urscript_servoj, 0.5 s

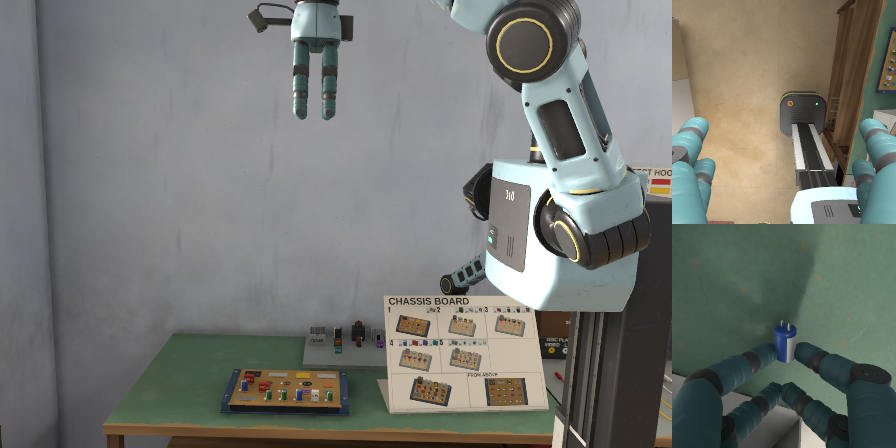R joints -48 41 35 54 75 -65 86, 0 -624 36, -10 17 -98, -87 -50 0, 11, tips 18 -12 131, 19 15 131, -19 4 130, -19 -8 130. L joints 155 14 -140 56 -28 110 -66, 460 179 730, 0 0 -100, 0 -100 0, 112, tips 19 66 131, 19 -66 131, -19 -66 131, -19 66 131. Torso joints 856. Base. Camera 460 954 702, -4 -99 -17, -100 4 3
servoj([-0.8404, 0.7230, 0.6030, 0.9510, 1.3090, -1.1385, 1.5014]) # right
rq_move(230) # right
set_thumb([0.018, -0.012, 0.131]) # right
set_index([0.019, 0.015, 0.131]) # right
set_middle([-0.019, 0.004, 0.130]) # right
set_ring([-0.019, -0.008, 0.130]) # right
servoj([2.7116, 0.2435, -2.4355, 0.9765, -0.4849, 1.9282, -1.1442]) # left
rq_move(0) # left
set_thumb([0.019, 0.066, 0.131]) # left
set_index([0.019, -0.066, 0.131]) # left
set_middle([-0.019, -0.066, 0.131]) # left
set_ring([-0.019, 0.066, 0.131]) # left
set_torso([0.856])
set_base([0.000, 0.000, 0.0000])

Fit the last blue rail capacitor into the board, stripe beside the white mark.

servoj([-0.8917, 0.7859, 0.7025, 1.1831, 1.2683, -1.2960, 1.7193]) # right
rq_move(255) # right
set_thumb([0.018, -0.006, 0.128]) # right
set_index([0.019, 0.004, 0.127]) # right
set_middle([-0.019, -0.005, 0.126]) # right
set_ring([-0.019, 0.002, 0.126]) # right
servoj([2.7121, 0.2440, -2.4355, 0.9787, -0.4848, 1.9266, -1.1435]) # left
set_base([0.000, 0.000, -0.0001])
